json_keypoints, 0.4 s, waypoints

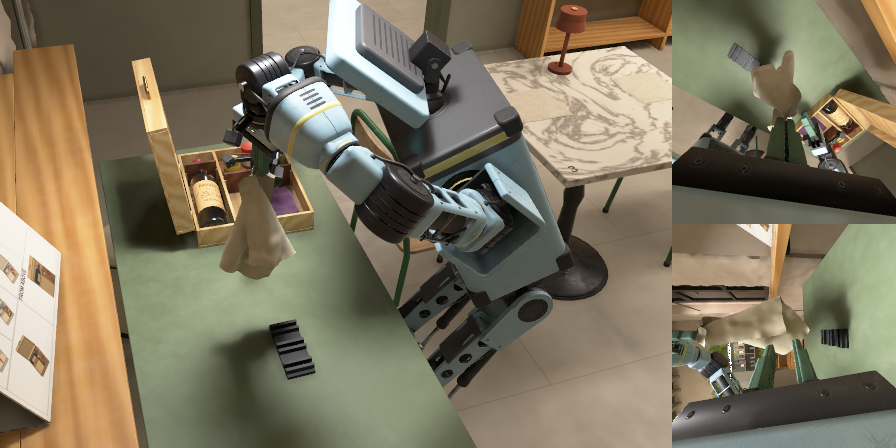R 480 12 219, 18 97 -14, 20 -18 -96, 24. L 479 160 412, 3 -17 -98, 59 -79 16, 2. Base. Camera 546 1307 1192, -14 -77 -62, -99 16 3
{"right": {"points": [458.0, -104.8, 236.5, 475.6, 15.9, 240.6, 484.3, 8.0, 198.2]}, "left": {"points": [475.6, 180.9, 530.2, 485.6, 151.3, 413.9, 472.9, 168.6, 410.4]}, "base": [0.0, 0.0, 0.000]}

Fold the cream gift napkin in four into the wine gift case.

{"right": {"points": [454.9, -93.7, 238.0, 479.3, 25.8, 242.0, 479.7, 19.1, 198.6]}, "left": {"points": [476.1, 181.5, 530.8, 488.4, 153.3, 414.3, 470.4, 166.5, 411.4]}}
